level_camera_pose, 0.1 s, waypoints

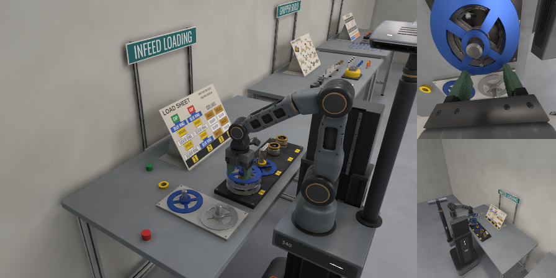R 108 709 1027, 1 100 0, 82 -1 -57, 61. Base. Camera 824, -1 48 88, 100 1 0
R527677507501600500582499443061 B500500500

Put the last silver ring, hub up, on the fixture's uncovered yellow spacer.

R518681493500600499583499444061
